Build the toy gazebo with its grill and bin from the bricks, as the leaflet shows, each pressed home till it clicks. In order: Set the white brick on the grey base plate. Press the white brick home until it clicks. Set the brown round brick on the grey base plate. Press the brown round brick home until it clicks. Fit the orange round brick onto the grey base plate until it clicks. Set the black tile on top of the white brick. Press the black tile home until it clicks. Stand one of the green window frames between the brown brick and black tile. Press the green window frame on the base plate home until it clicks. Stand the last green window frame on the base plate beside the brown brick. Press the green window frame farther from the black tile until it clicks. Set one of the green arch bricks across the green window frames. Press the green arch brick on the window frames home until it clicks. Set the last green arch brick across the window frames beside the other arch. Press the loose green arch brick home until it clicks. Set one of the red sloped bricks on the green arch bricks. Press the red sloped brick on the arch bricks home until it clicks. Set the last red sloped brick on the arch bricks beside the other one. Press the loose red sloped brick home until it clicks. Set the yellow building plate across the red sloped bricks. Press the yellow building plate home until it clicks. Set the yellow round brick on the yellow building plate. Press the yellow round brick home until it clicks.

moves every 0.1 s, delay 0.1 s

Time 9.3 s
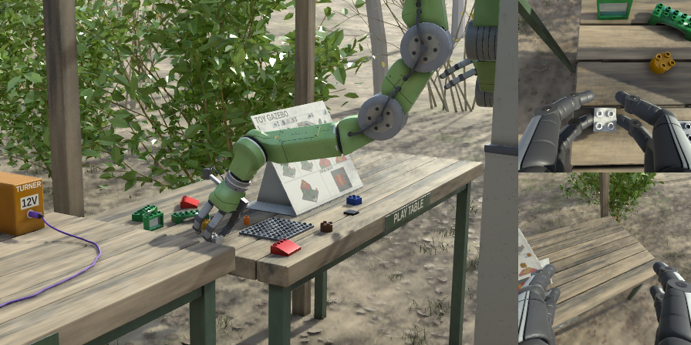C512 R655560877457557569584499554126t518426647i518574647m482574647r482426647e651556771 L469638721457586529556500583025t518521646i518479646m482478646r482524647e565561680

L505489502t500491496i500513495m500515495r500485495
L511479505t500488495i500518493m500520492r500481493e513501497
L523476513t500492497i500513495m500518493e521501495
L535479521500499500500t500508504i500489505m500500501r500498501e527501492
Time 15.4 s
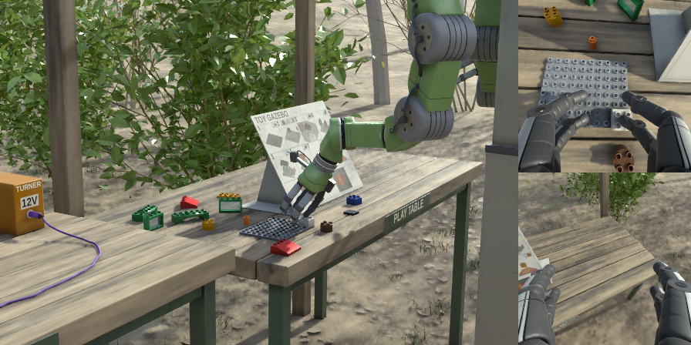C512 R655560877456557569584499554126t518426647i518574647m482574647r482426647e651556771 L522633751458586529553498585044t518530647i518470647m482470646r482529647e584560667

L500484502
Lr500498498
hold
Lr500498498
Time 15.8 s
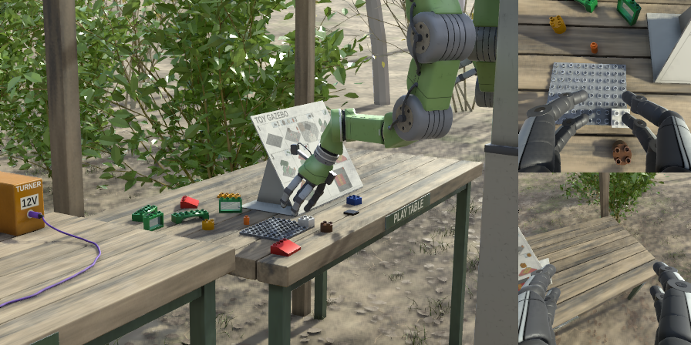C512 R655560877456557569584499554126t518426647i518574647m482574647r482426647e651556771 L522628751457586527553500585044t518530647i518470647m482470646r482532648e583559667

L500498499r500499499
L501491499500501500500
L505483498500502500500
L517481498500504500500
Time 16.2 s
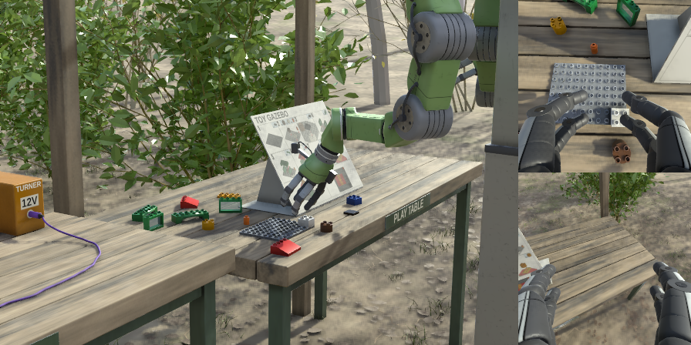C512 R655560877457557569584499554126t518426647i518574647m482574647r482426647e651556771 L523626751457586528554500584044t518530647i518470647m482470646r482530647e584559665

L529486497500506500500
L533495497500507500500
L531504497500506500500
L522510498500505500500
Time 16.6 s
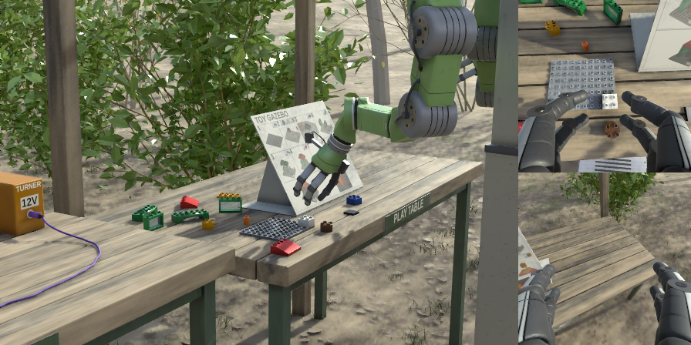C512 R655560877456557569584499554126t518426647i518574647m482574647r482426647e651556771 L534621751459586531561501580044t518530647i518470647m482470646r482530647e584557658

L513512499
L505509499
hold
hold
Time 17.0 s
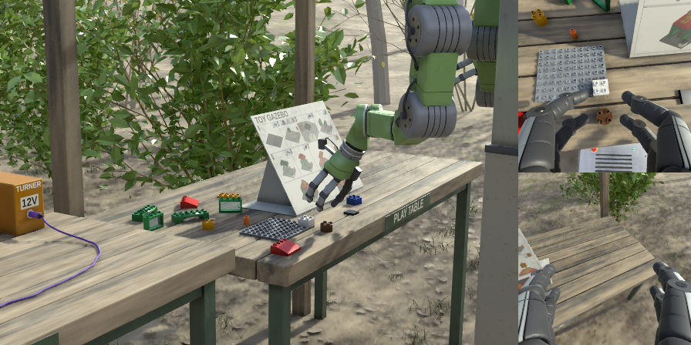C512 R655560877456557569584499554126t518426647i518574647m482574647r482426647e651556771 L539625750460586532563501578044t518530647i518470647m482470646r482530647e584557657

hold
L500508499
L500517500
L500523500
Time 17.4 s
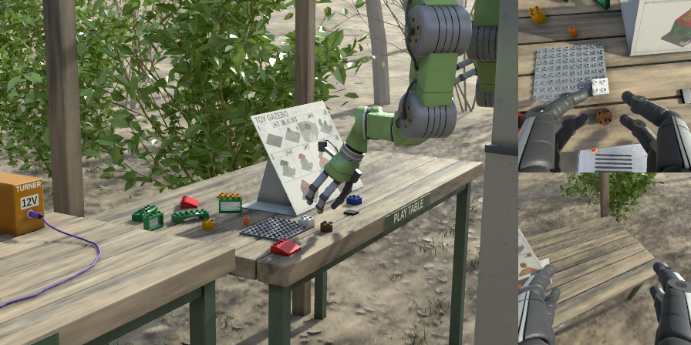C512 R655560877456557569584499554126t518426647i518574647m482574647r482426647e651556771 L539629750460586532563501578044t518530647i518470647m482470646r482530647e584558658

L500524499501501500500t500497500i500503500m500502500r500497500
L500520499t500495500i500506500m500508500r500494500
L500514499t500495500m500505500
L500507499t500495500i500506500m500505500r500494500
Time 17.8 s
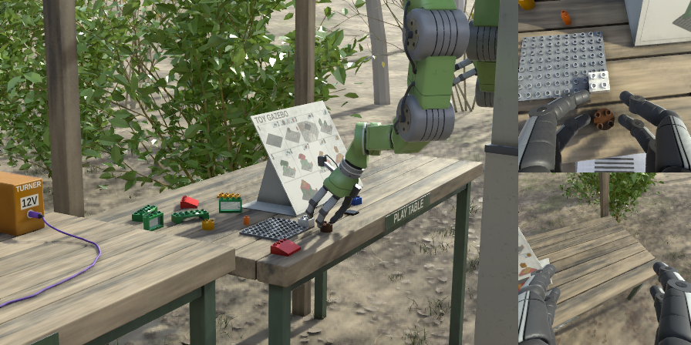C512 R655560877456557569584499554126t518426647i518574647m482574647r482426647e651556771 L539637751460586533564500577035t518526647i518474647m482475646r482526647e583559659

Lt500495500i500505500m500504500r500495500
Lt500494498i500509497m500509498r500491497
L500500499t500486495i500520492m500520493r500479492
L499498499t500483493i500525489m500526489r500474488
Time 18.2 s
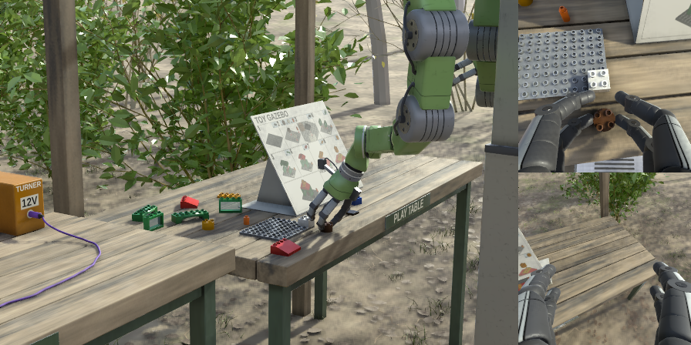C512 R655560877456557569584499554126t518426647i518574647m482574647r482426647e651556771 L539638751460586533564500577016t518517645i518485644m482478646r482521646e583559659

L496488499t500490496i500515494m500523491r500477491
L491476499500501500500t500510504i500485506m500501501r500500501
L475472497500503500500
L460476495500504500500i500485506m500502501
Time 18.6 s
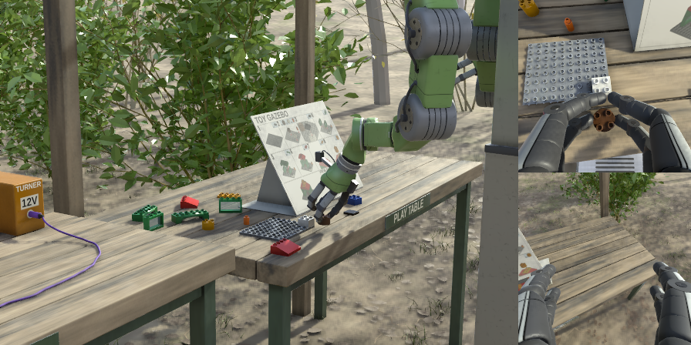C512 R655560877456557569584499554126t518426647i518574647m482574647r482426647e651556771 L534630750461586534565500576015t518517645i518486645m482477647r482522647e585558659

L449485494500504500500r500498500
L446494495500504500500m500504500
L450506495500504501500m500504499r500497499
L457514496500503501500
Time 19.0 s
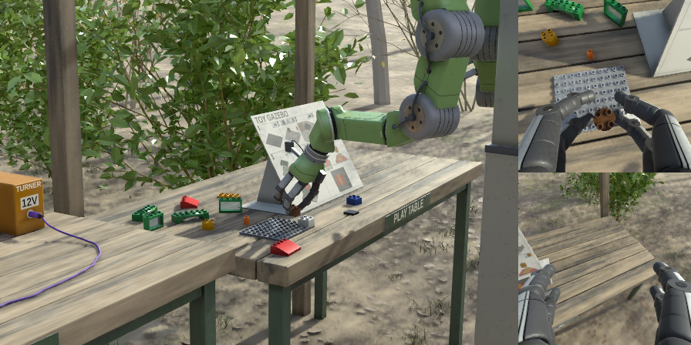C512 R655560877456557569584499554126t518426647i518574647m482574647r482426647e651556771 L513627748463586536570499572024t518520646i518480647m482478648r482523647e585559668

L473518497r500496499
L487517498500501500500m500504498r500495499
L497511497
Lm500505498r500494499
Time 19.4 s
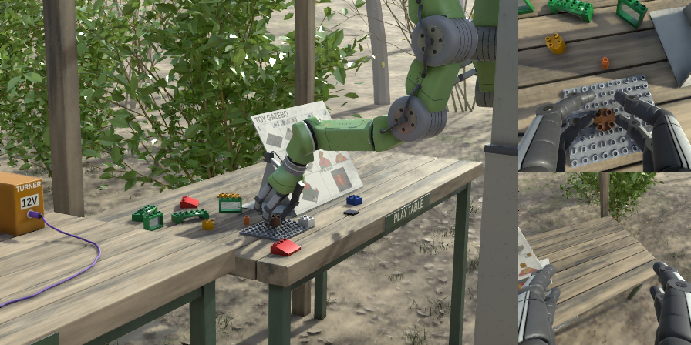C512 R655560877457557569584499554126t518426647i518574647m482574647r482426647e651556771 L505634748464586537571499570024t518520646i518480647m482478647r482523647e582561673

hold
L501500499m500505499
hold
Lm500506499r500493498
hold
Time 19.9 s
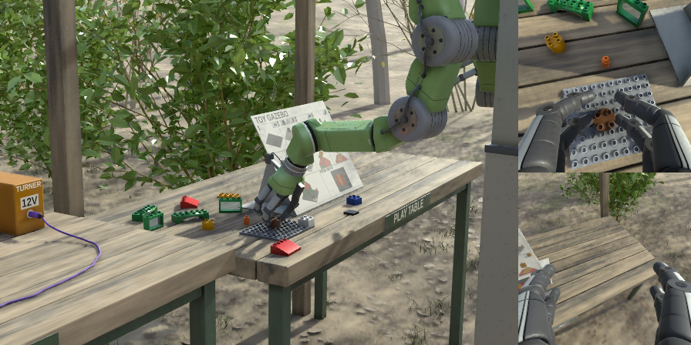C512 R655560877456557569584499554126t518426647i518574647m482574647r482426647e651556771 L506634748464586537571500570024t518520646i518480647m482478647r482522647e582561673

L500500499500501500500r500493498
L500501499r500493498
L500503499500501500500m500507498
L500504499500501500500r500492498
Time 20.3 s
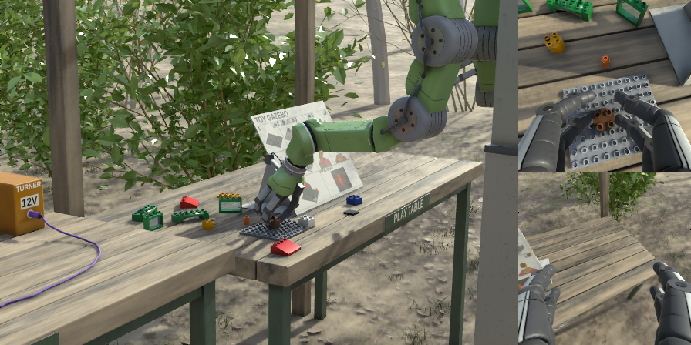C512 R655560877456557569584499554126t518426647i518574647m482574647r482426647e651556771 L506634748464586537572500570024t518520646i518480647m482478647r482522647e582561673

L499503499m500508498
L499503499
L500503499m500508498r500492497
Lr500491497
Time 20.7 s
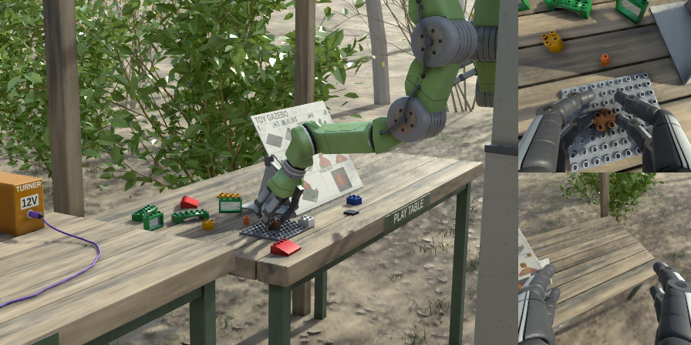C512 R655560877456557569584499554126t518426647i518574647m482574647r482426647e651556771 L506635748465586537572500569024t518520646i518480647m482479647r482522647e582561673

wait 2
Lt500507501i500494500m500502498r500498498
L500501499t500511500i500490500m500496498r500503498
Lt500509500m500495498r500504498
Lm500494499r500505499
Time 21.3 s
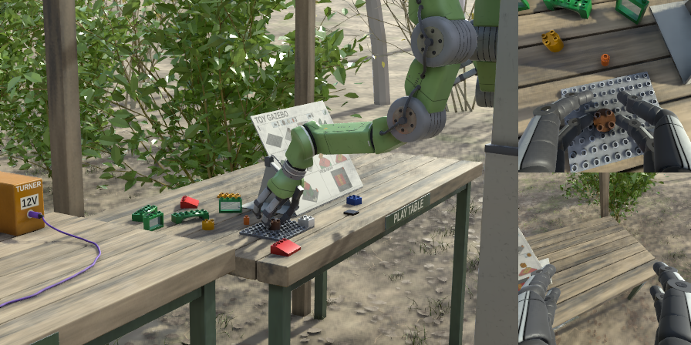C512 R655560877456557569584499554126t518426647i518574647m482574647r482426647e651556771 L506636748465586537572500569039t518528647i518473647m482477645r482523645e582561673

Lm500494501r500506501
Lr500505502
L500498499
L500491499m500499501
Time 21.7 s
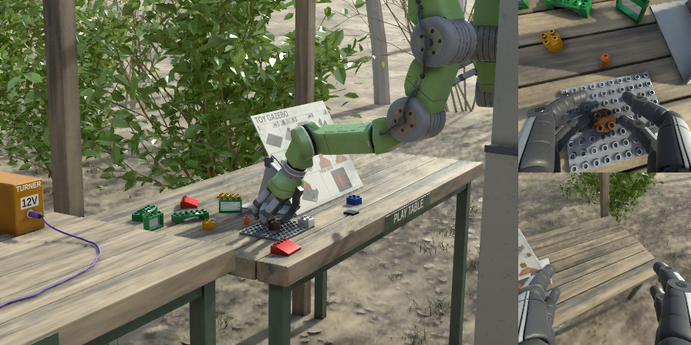C512 R655560877456557569584499554126t518426647i518574647m482574647r482426647e651556771 L506636748465586537572500569044t518530646i518470647m482470646r482530646e582561673

L500484499
L497483496
L494489492
L488495488
